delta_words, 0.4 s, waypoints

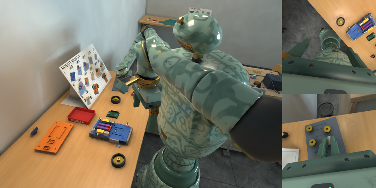R -68 699 1222, 6 71 70, 100 0 -9, 10. L 40 378 421, 0 100 0, -37 0 93, 110. Base. Camera 728, 5 57 82, 100 -9 0

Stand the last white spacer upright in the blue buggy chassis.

R left 2 up 23 near 50 tipnear 18 cw 16 tipleft 4 close 10 L right 0 B500500500
